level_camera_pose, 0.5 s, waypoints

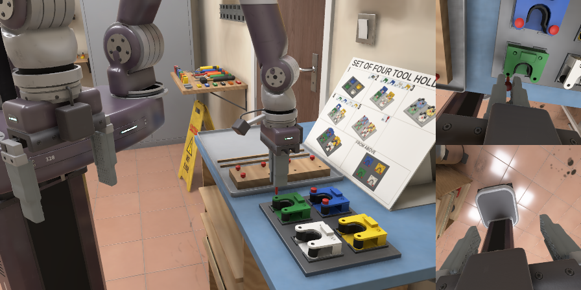R -190 215 408, 0 100 0, -59 0 -81, 94. L 114 360 707, 1 100 0, 23 -1 -97, 11. Base. Camera 444, -2 37 93, 100 4 0
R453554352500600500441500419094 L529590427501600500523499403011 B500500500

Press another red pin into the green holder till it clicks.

L529593427501600500523499403000
